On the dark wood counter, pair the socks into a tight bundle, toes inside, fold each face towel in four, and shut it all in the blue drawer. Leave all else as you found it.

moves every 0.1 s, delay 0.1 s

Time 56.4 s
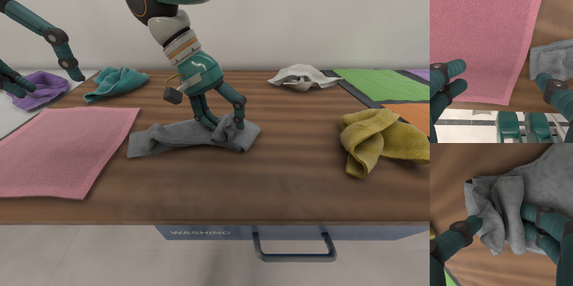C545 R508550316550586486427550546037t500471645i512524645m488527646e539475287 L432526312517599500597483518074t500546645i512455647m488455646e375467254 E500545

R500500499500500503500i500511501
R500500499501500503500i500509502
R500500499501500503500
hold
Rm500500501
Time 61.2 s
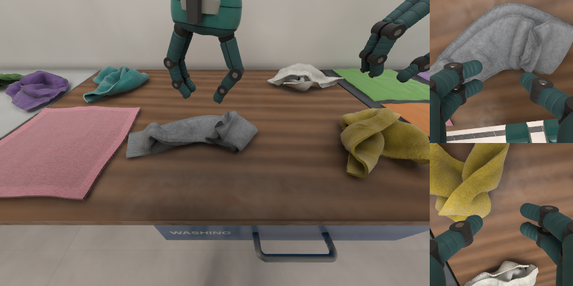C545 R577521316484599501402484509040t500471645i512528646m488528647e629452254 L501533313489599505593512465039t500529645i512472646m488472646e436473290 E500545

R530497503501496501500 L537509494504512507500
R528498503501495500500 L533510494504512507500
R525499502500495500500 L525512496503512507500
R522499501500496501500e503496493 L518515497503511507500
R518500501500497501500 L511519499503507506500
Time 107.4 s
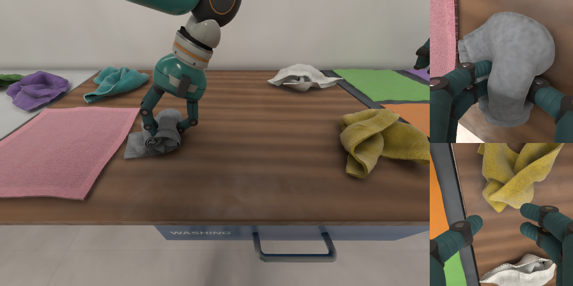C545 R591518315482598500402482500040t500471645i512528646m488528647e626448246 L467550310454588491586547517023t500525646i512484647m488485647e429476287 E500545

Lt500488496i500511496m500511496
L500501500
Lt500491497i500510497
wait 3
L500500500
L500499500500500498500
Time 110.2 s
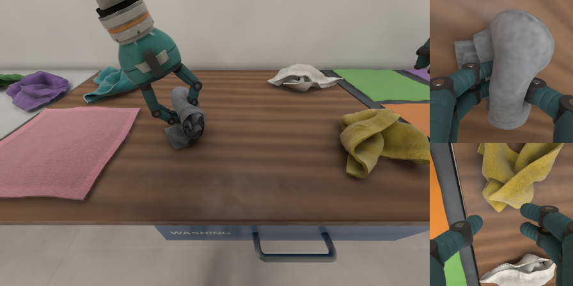C545 R591518315482598500402482500040t500471645i512528646m488528647e626448246 L479543316529594516584466543015t500521645i512489646m488489646e394481274 E500545

L505500501502497494500
L504500501502497495500
L503501501
L501500501501499499500
hold
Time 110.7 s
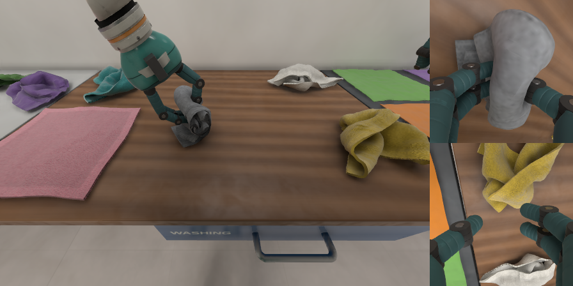C545 R591518315482598500402482500040t500471645i512528646m488528647e626448246 L481543316535591520579460546015t500521645i512489646m488489646e393483272 E500545

hold
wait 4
L501500500e500489503
Le500475508
L500500500e501467510
L500501499e503466510
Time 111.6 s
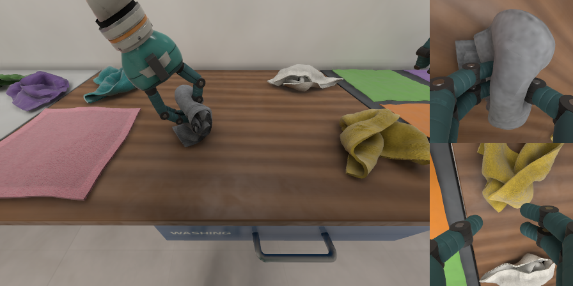C545 R591518315482598500402482500040t500471645i512528646m488528647e626448245 L481543316535591521579459546015t500521645i512489646m488489646e393478274 E500545

Le506465509
Le508466508
Le510467507
L501500500500501500500e512468507
Le515468507
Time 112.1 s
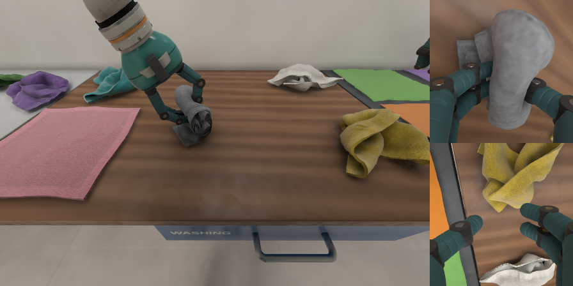C545 R591518315482598500402482500040t500471645i512528646m488528647e626448246 L481543316535591521579459546014t500521645i512489646m488489646e397460279 E500545

L501501499e517469506
Le519469505
L500500499499500500500e521470504
Le523472504
Le526472503
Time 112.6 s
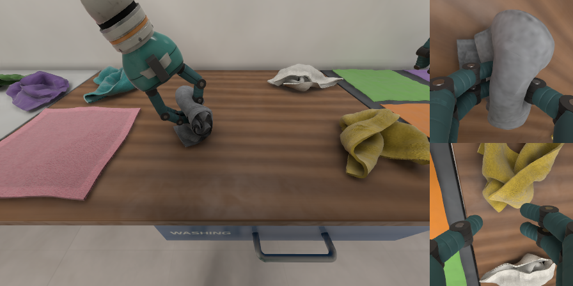C545 R591518315482598500402482500040t500471645i512528646m488528647e626448246 L481543316535591520579459546014t500521645i512489646m488489646e409440282 E500545

Le529474502
L501499500e531475501
Le533477500
L500501499e535480499
Le537481497
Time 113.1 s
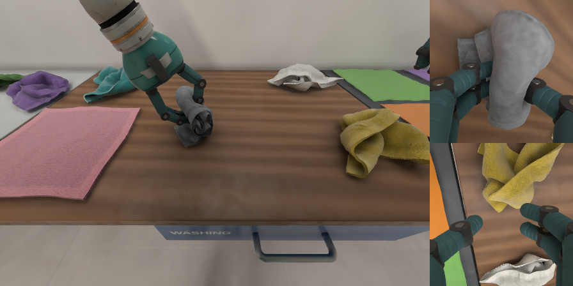C545 R598521317482598500402482499040t500471645i512528646m488528647e633451248 L487546318535591520579459546014t500521645i512489646m488489646e429432285 E500545

Le529487497
hold
hold
Le500500500
L501500499e501500500
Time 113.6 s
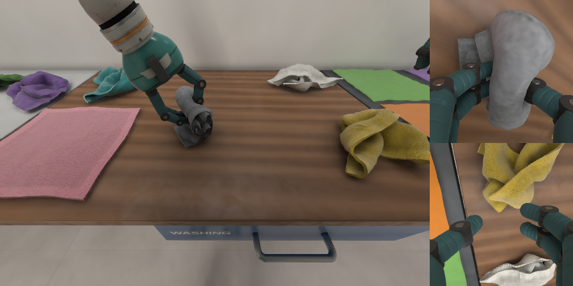C545 R591518315482598500402482500040t500471645i512528646m488528647e626448246 L480543316535591520579459546014t500521645i512489646m488489646e433423282 E500545

L502500499500500499500e504500500
L503500501501498498500e506498501
L504501503502496497500e505501501
L505500506503495497500e504501501
L505498509504493496500
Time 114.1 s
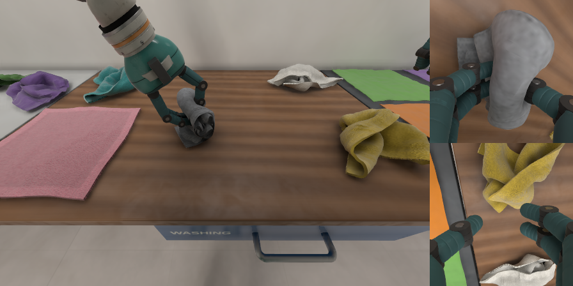C545 R591518315482598500402482500040t500471645i512528646m488528647e626448246 L482543317537590522577457547014t500521645i512489646m488489646e435423282 E500545

L506500510505491495500
L508500511506490494500e506505502
L509500513506490493500
L508501514506489493500
L508501515506489493500
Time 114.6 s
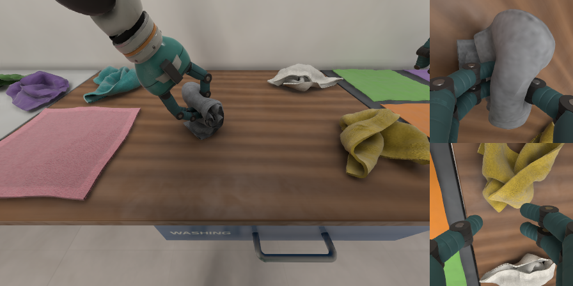C545 R591518315482598500402482500040t500471645i512528646m488528647e626448246 L486543323541583538563444554014t500521645i512489646m488489646e438426283 E500545

L508500516506490493500e500511504
L507500517506490493500i500507497e495514505
L505500518506489493500e493515505
L505501518506489494500e494516505
L505500518506490495500e495517505
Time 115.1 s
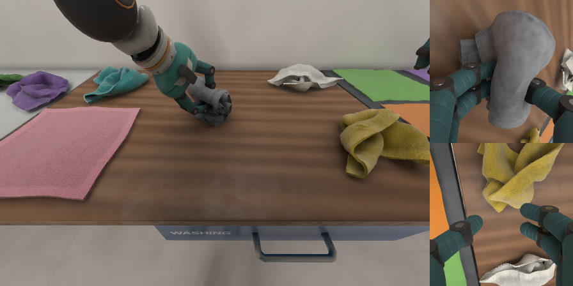C545 R591518315482598500402482500040t500471645i512528646m488528647e626448246 L489543332541574553546433558014t500521645i512490646m488489646e437432285 E500545

L505501520506490495500e501516504
L504502522506489496500e507515504
L504502524506489497500e511514503
L503503524506490497500e512516503
L504501524506490496500e508517502
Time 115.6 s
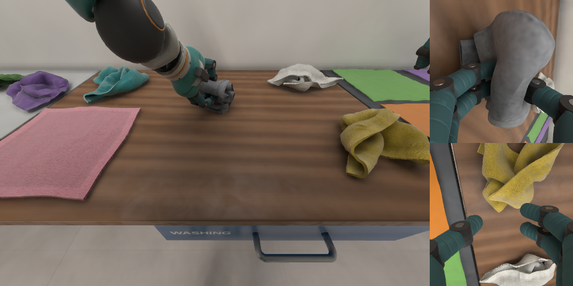C545 R591518315482598500402482500040t500471645i512528646m488528647e626448246 L491544344535564568529423557014t500521645i512490646m488489646e439440287 E500545

L504503523505491497500e502521503
L503503522504494498500e498520503
L502503519502496499500e496517502
L502502516t500491497e496513501
L501502513500499500500e497510501
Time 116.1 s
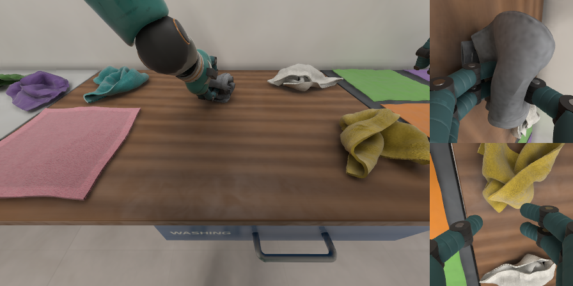C545 R591518315482598500402482500040t500471645i512528646m488528647e626448245 L492545357527557578518418554014t500521645i512490646m488490646e440451289 E500545

L501503509500499500500e498509501
L501502506500499500500e498507501
L501500504e498504500
Le498502500
hold
